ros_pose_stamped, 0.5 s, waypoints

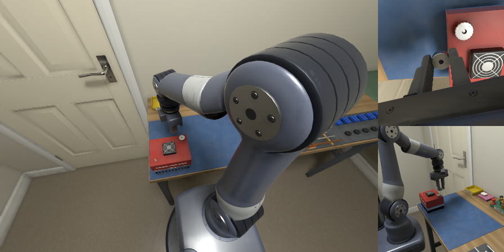R 381 144 131, 0 0 -100, -97 -23 0, 25. Base. Camera 14 141 624, 60 -10 -80, -17 -99 0
pose: {position: {x: 0.3812, y: 0.1443, z: 0.1306}, orientation: {x: -0.784, y: 0.621, z: 0.000, w: 0.001}}
gripper: {position: 0.0247}
base: {forward: 0.0000, left: 0.0000, turn_left: 0.000}

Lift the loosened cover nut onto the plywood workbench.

pose: {position: {x: 0.4679, y: 0.0806, z: 0.0881}, orientation: {x: -0.344, y: 0.939, z: -0.005, w: 0.000}}
gripper: {position: 0.0183}
